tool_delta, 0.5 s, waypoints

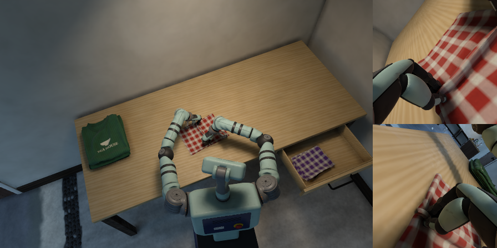R -10 1582 777, -2 100 0, -93 -2 -37, 0, tips 12 23 104, 17 35 103, 4 36 104. L -67 1580 926, 1 100 1, -91 2 -42, 1, tips 12 -24 104, 18 -38 104, 4 -37 105. Base. Camera 2394, -8 86 50, 100 9 0

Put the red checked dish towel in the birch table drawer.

R499500482500500500500t505530487i497486491m501491495 L499500484500500500499t504467486i497519489m501510495 B500500500
